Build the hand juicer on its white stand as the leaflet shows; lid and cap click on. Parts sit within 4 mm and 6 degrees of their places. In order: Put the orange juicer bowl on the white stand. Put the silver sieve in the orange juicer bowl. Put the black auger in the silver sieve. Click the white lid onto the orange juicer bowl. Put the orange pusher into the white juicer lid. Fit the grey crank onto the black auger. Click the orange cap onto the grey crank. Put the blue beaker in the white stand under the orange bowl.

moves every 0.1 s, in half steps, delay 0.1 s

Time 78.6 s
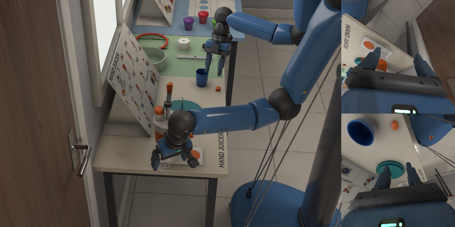C539 R551773657487594468593500462044e627713635 L503763518485594531410500456092e588709524

R535572555502488499500
R523568536
R510558520
R503532507
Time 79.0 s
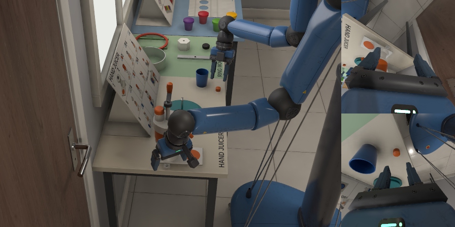C539 R556789666488594467595500467044e623714636 L503763518485594531410500456092e588709524

R501508502
hold
hold
hold
R500524500
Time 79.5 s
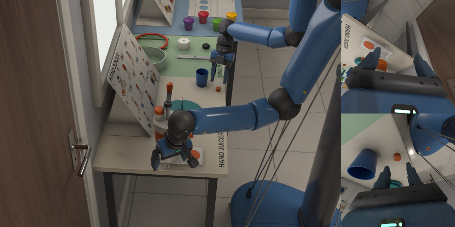C539 R556789666488594468595500467044e623714636 L503763518485594531410500456092e588709524

R502546499
R502546499
R501534502
R501520502
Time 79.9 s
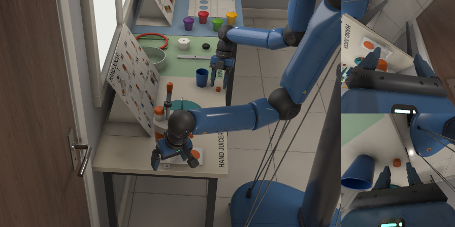C539 R557798666489594467595500467044e621714638 L503763518485594531410500456092e588709524

R500506500
hold
R500498500500500500460
R500498500500500500460
R500500500500500500460
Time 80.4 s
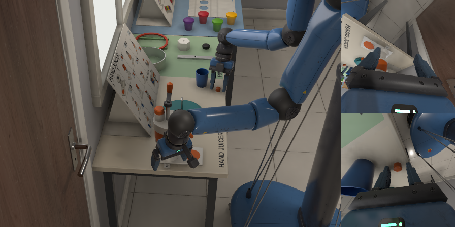C539 R557799666488594468595500467044e620714638 L503763518485594531410500456092e588709524

hold
hold
R500498500500500500471
hold
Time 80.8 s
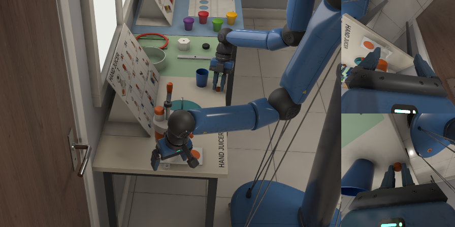C539 R557799666489594468595500467021e620714638 L503763518485594531410500456092e588709524

hold
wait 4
R499478498
R498454494
R489440478
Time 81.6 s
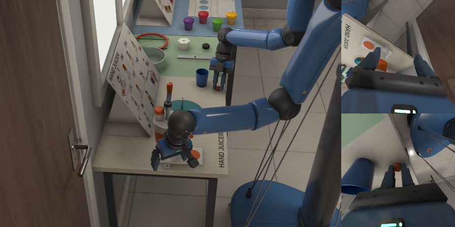C539 R556796666488594468594500467021e622714637 L503763518485594531410500456092e588709524

R478432461
R470430445
R463434435
R461438429
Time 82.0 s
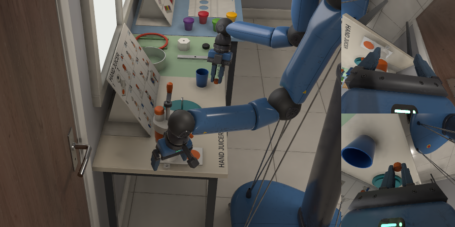C539 R550779654489594468595500467021e627713636 L503763518485594531410500456092e588709524

R460442426
R459444424
R459444424
R459442424
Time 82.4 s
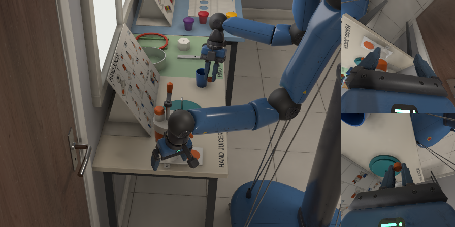C539 R542768640489594468595500467021e626713639 L503763518485594531410500456092e588709524

R460440426
R460440426
R458438426
R460438426
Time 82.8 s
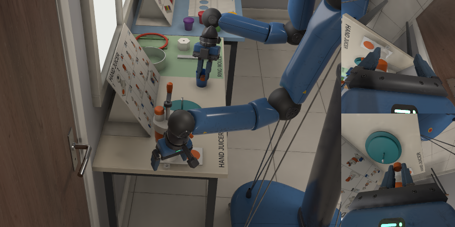C539 R534755623489594468594500467021e618714641 L503763518485594531410500456092e588709524

R462440427
R462442427
R460440426
R459442424
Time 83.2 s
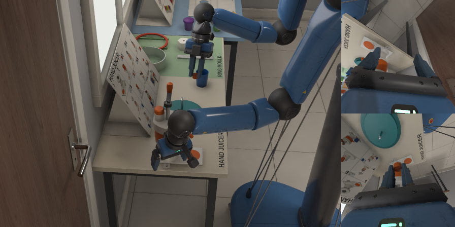C539 R524740605488594468594500467021e604713638 L503763518485594531410500456092e588709524

R460446421
R459452419
R458456420
R457462418
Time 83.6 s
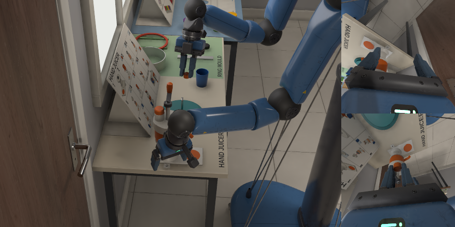C539 R516731590489594468594500467021e589709631 L503763518485594531410500456092e588709524

R455470414
R456482416
R461496423
R470512441
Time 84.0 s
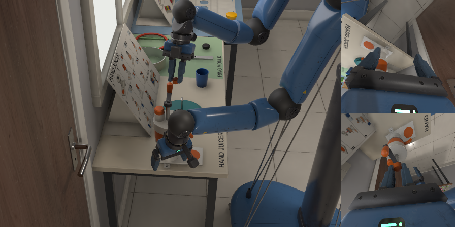C539 R506725571489594468595500467021e577702621 L503763518485594531410500456092e588709524

R479526459
R487536479
R495540493
R500526500
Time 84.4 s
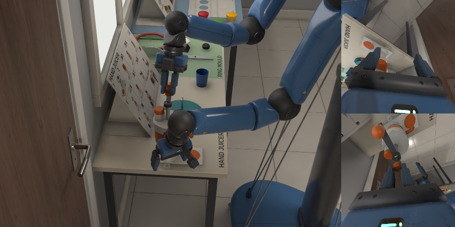C539 R502733563489594468595500467021e576701618 L503763518485594531410500456092e588709524

hold
hold
hold
R500500500
R500504500
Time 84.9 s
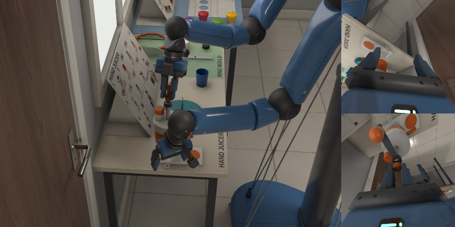C539 R502734563489594468595500467021e576701619 L503763518485594531410500456092e588709524

R501506502
R501506502
R500508500
R500510500
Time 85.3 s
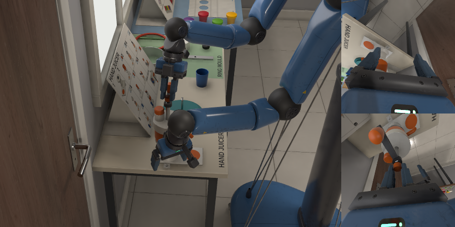C539 R502735563489594467594500467021e577701619 L503763518485594531410500456092e588709524

R500510500
R500506500
hold
hold
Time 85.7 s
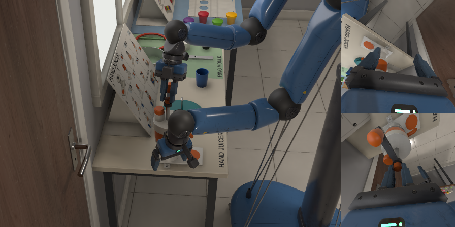C539 R502737563489594468595500467021e577701619 L503763518485594531410500456092e588709524

R501506502
R503514501
R503516501
R503524503
hold
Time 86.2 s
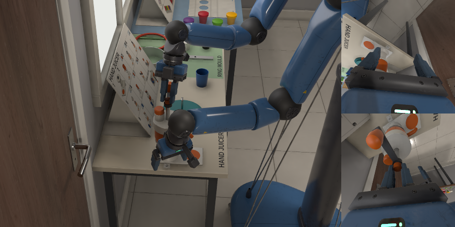C539 R502738563488594467595501467021e577702619 L504763518485594531410500456092e588709524

hold
hold
hold
R503512501
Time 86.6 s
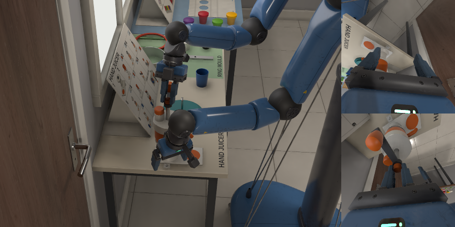C539 R502738563488594467595501467021e577702619 L503763518485594531410500456092e588709524

R501506502
R500502500
R500500500502500499519
R500498500
hold
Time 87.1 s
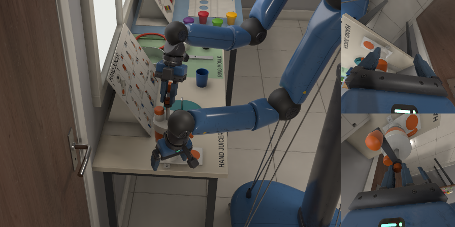C539 R502738563488594468595500467021e577702619 L503763518485594531410500456092e588709524

hold
hold
R500500500
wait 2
R501488502
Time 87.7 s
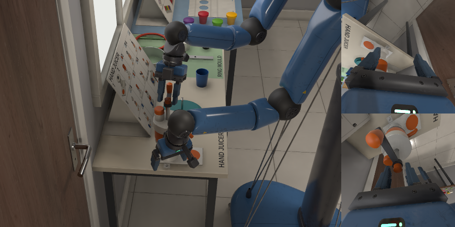C539 R502738563488594468595500467040e577702619 L503763518485594531410500456092e588709524

R501478504
R502476506
R504482509
hold
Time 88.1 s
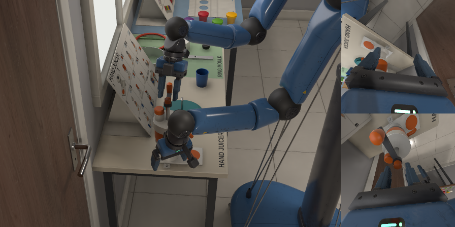C539 R502734564488594468595501467040e577702619 L503763518485594531410500456092e588709524

hold
R502500499499500498460
hold
hold
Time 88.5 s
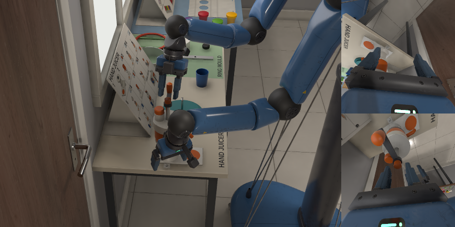C539 R503734564489594467594500467032e577702619 L503763518485594531410500456092e588709524

hold
hold
hold
hold
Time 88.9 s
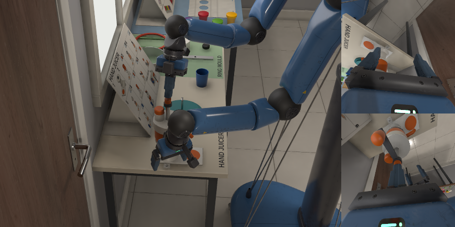C539 R503734564489594467594500467000e577702619 L503763518485594531410500456092e588709524

hold
R501506502
R501512502
R501514502
R503516501
R503522501
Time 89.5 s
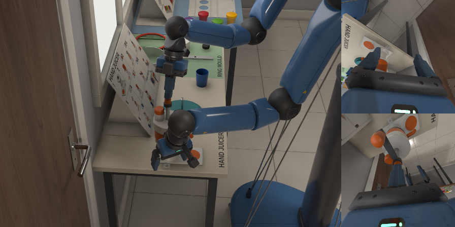C539 R503735565489594467595500467000e577702620 L503763518485594531410500456092e588709524

R503526501
R503532501
R503536501
R503538501503500497500
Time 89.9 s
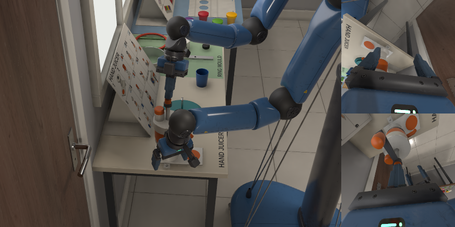C539 R503735565487593466595501467000e578702620 L504763518485594531410500456092e588709524

hold
hold
R503544503
R504548505
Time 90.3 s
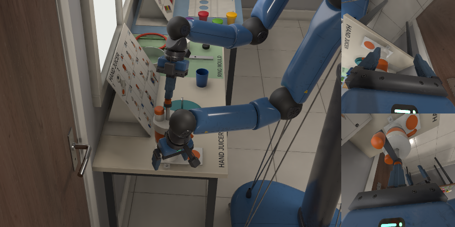C539 R503735565487593466595502467000e578702620 L504763518485594531410500456092e588709524

R504550505
R504550505
hold
hold
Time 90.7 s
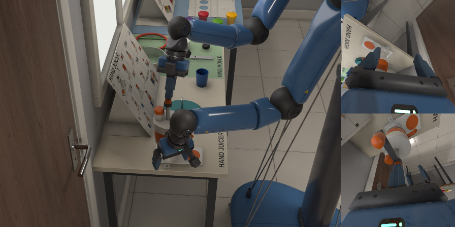C539 R503735565486593466595502467000e578703621 L504763518485594531410500456092e588709524

R504554505
R503556507
hold
hold
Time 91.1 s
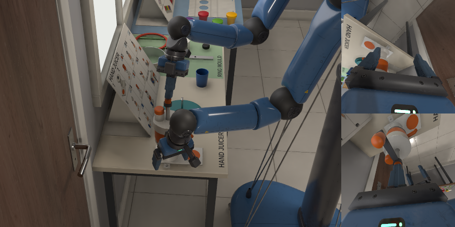C539 R503735565486593465595502467000e578703621 L504762518485594531410500456092e588709524

hold
R501538502
R499522498
R498508494
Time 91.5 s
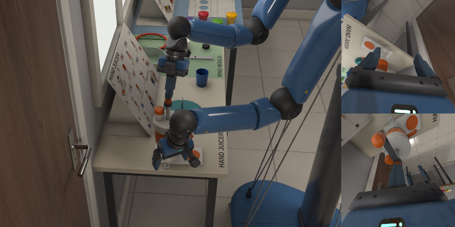C539 R503735565488593467595501467000e578702620 L503763518485594531410500456092e588709524

R499496496505500496500
R499494498511500496500
R502494499519500494500
R502494499525500492500
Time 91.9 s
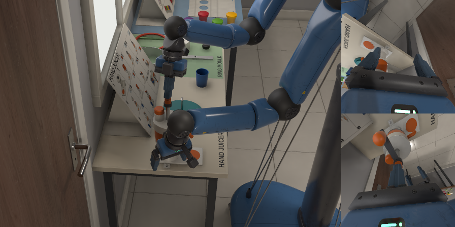C539 R502734565492597477595500468000e575700617 L503763518485594531410500456092e588709524

R502498499528500489500
R501500497528500489500
R499500498525500492500
R500500500517500495500
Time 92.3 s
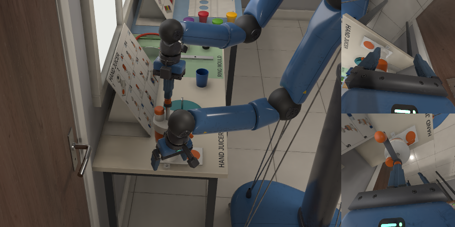C539 R502734564498600496595500468000e569694610 L503763517485594531410500456092e588709524

R501500502511500496500
R501500502507500497500
hold
hold
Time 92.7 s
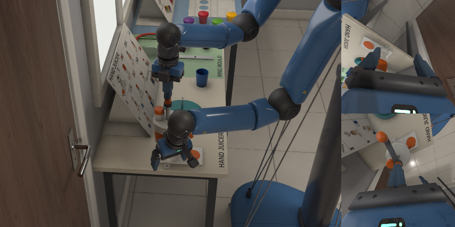C539 R503733564500600500595500467000e567691608 L503763518485594531410500456092e588709524

hold
R502508499
R502516499
R502518499
R503520501
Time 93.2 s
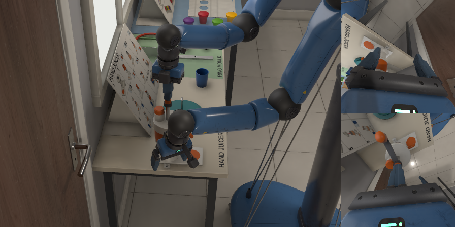C539 R503735564500600500595500468000e568692608 L503763518485594531410500456092e588709524

R503528501500500500500
R503534501
hold
R501534502
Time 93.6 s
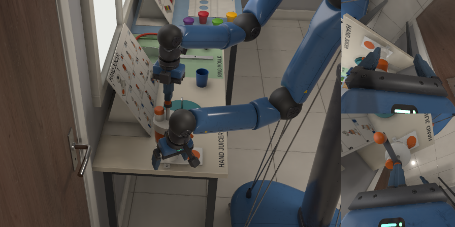C539 R503735564499600500595501467000e568692608 L504763518485594531410500456092e588709524

hold
hold
R501522504
R500512504
R499506503
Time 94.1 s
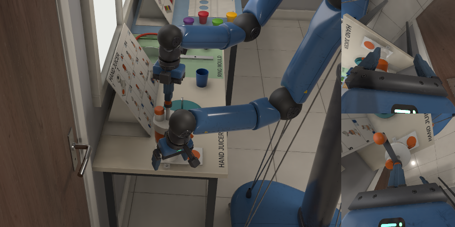C539 R503735564500600500595500468000e568692608 L503763518485594531410500456092e588709524

R499500503
R501494502
R500490500
R500492500
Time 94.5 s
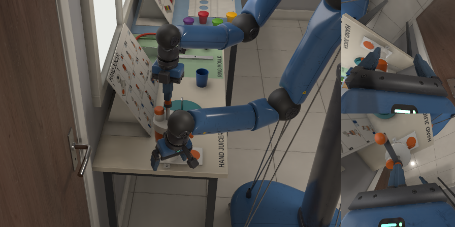C539 R502734564500600500595500468000e568692608 L503763518485594531410500456092e588709524

hold
hold
hold
R500482500
R498466501498500501500
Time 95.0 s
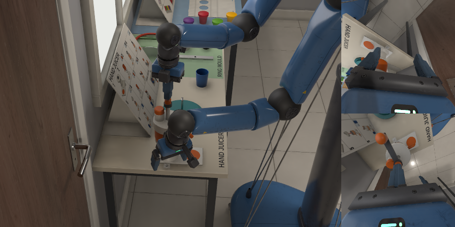C539 R503734564500600500595500468000e567692608 L503763518485594531410500456092e588709524

R486464508496502501500
R475472518494506502500
R471482535493508503500
R476492553489508504500
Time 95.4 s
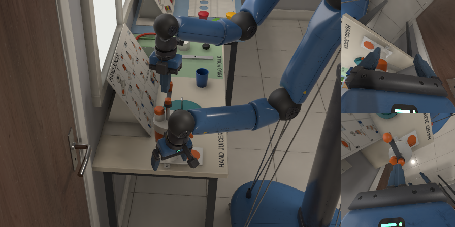C539 R499726567498600497594500465000e565691610 L503763517485594531410500456092e588709524

R491502570485512506500
R505512584481516507500
R518520590478518511500
R529524590477518513540
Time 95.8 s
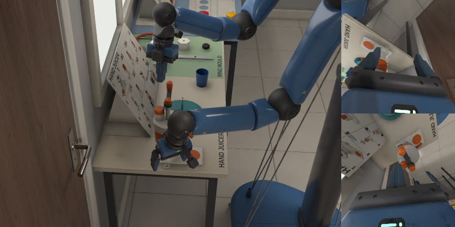C539 R497728583492599485590500456000e573700623 L503763518485594531410500456092e588709524

R535526587477520513540
R536528587477520513540
R536530585476520516540
R536530585479520517540
